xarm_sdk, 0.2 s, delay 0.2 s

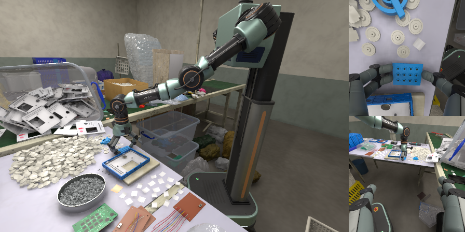R 348 -191 950, 51 73 -46, 84 -54 9, 126, tips 0 -75 146, 12 74 147, -12 74 147. L 605 230 740, -1 -1 -100, -71 -70 2, 54, tips 0 37 134, 12 -34 134, -12 -34 134. Camera 407 915 1194, -4 -93 -37, -100 3 5
right.set_servo_cartesian([347.7, -190.7, 950.1, 169.3, -62.2, 66.8])
right.set_gripper_position(850)
right.move_thumb(0.0, -74.9, 145.6)
right.move_index(11.5, 73.6, 146.7)
right.move_middle(-11.5, 73.6, 146.7)
left.set_servo_cartesian([604.9, 229.9, 739.6, 178.9, 0.0, -45.6])
left.set_gripper_position(361)
left.move_thumb(0.0, 36.6, 134.1)
left.move_index(11.5, -34.1, 134.2)
left.move_middle(-11.5, -34.0, 134.3)

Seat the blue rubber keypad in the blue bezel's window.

right.set_servo_cartesian([348.3, -190.1, 949.8, 169.3, -62.1, 66.8])
left.set_servo_cartesian([604.7, 230.8, 756.5, 179.0, 0.1, -45.6])
left.set_gripper_position(256)
left.move_thumb(0.0, 32.6, 134.3)
left.move_index(11.5, -31.2, 133.3)
left.move_middle(-11.5, -31.1, 133.3)
